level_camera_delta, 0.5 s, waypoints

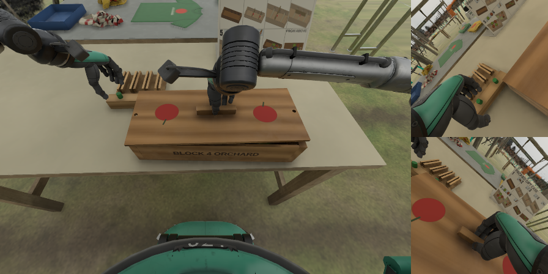R 26 315 308, 0 100 1, -5 -1 100, 11, tips 15 32 124, 21 58 125, 3 58 125, -12 58 121, -28 55 109. L -288 322 396, 0 100 0, -31 0 -95, 56, tips 15 -11 124, 21 -82 125, 4 -82 125, -13 -83 122, -28 -85 109. Base. Head 0 49. Camera 451, 0 83 55, 100 0 0

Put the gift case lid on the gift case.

R502498500500506500489t506548471i498471484m501486493r501492497l500499500 L500499499500500500501t500500500i500501500m500500500r500501500l500501500 B500500500
